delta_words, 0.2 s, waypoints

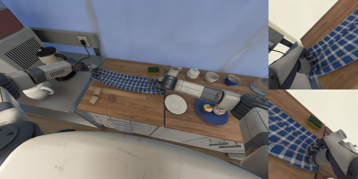R 193 573 407, 0 100 0, 20 0 98, 6, tips 15 31 125, 24 51 126, 7 53 125, -10 40 66, -22 39 60. L -327 573 542, 0 100 0, -36 0 -93, 3, tips 15 -36 125, 24 -55 126, 7 -53 126, -10 -40 66, -21 -39 60. Base. Camera 589, 0 82 57, 100 0 0

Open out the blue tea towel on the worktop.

R right 1 down 4 tipaway 0 close 6t500502500i499496499m500495500l500500500 L left 2 down 5 near 1 tipaway 0 close 3t500499499i500502499m500506499r500500500l501500499 B500500500
